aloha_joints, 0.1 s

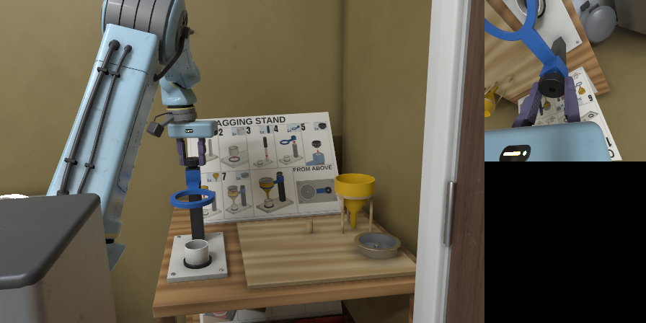R joints 42 26 39 89 -42 84 -4, 548 -139 1058, 0 -1 -100, 36 93 -1, 35. Torso joints 458. Base. Camera -346 -194 1258, 97 -8 -23, -9 -99 -5
[0.736, 0.457, 0.673, 1.547, -0.726, 1.469, -0.073, 0.49, 0.458, 0.000, 0.000, 0.000]

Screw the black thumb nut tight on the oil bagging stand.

[0.670, 0.457, 0.574, 1.518, -0.690, 1.475, 0.361, 0.38, 0.457, 0.000, 0.000, 0.000]
